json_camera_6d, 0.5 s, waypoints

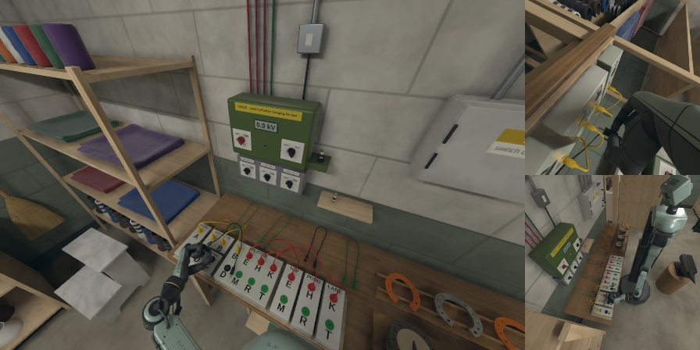R -224 325 754, 77 -22 60, -62 -48 62, 0, tips 22 46 129, 24 70 132, 8 54 76, -13 52 68. Base. Head -62 38. Camera 839, 0 -79 -62
{"arm": {"position": [-0.224, 0.325, 0.754], "rotation": [-0.154, 0.850, 0.504, -0.621, -0.480, 0.620], "gripper": 0.000, "thumb": [0.022, 0.046, 0.129], "index": [0.024, 0.070, 0.132], "middle": [0.008, 0.054, 0.076], "ring": [-0.013, 0.052, 0.068]}, "base": [0.000, 0.000, 0.000], "head": [-1.083, 0.664]}

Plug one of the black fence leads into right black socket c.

{"arm": {"position": [-0.224, 0.356, 0.776], "rotation": [-0.178, 0.862, 0.475, -0.621, -0.473, 0.625], "gripper": 0.000, "thumb": [0.025, 0.073, 0.111], "index": [0.031, 0.043, 0.111], "middle": [0.008, 0.054, 0.076], "ring": [-0.013, 0.052, 0.068]}, "base": [0.000, 0.000, -0.001], "head": [-1.082, 0.664]}
